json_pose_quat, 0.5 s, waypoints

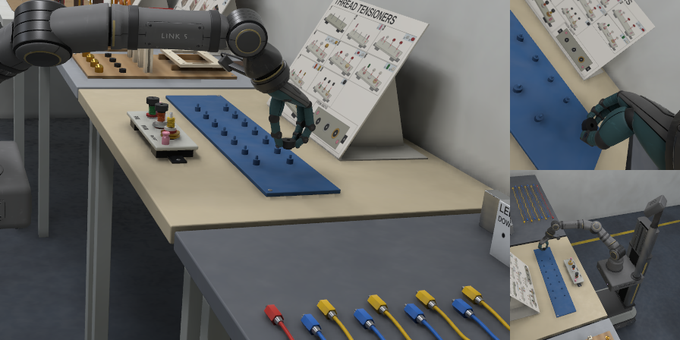R 589 -245 71, 1 -1 -100, 99 16 0, 19, tips 13 23 104, 20 54 105, 5 54 105. Base. Camera 35 -1536 470, 34 89 -31, 94 -33 8
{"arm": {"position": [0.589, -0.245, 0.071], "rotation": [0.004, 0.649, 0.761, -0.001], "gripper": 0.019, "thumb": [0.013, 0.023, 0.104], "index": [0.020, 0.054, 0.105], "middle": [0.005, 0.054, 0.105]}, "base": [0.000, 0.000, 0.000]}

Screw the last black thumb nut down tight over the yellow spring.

{"arm": {"position": [0.525, -0.175, 0.086], "rotation": [-0.001, 0.491, 0.871, 0.000], "gripper": 0.003, "thumb": [0.013, 0.035, 0.101], "index": [0.019, 0.048, 0.103], "middle": [0.005, 0.046, 0.102]}}
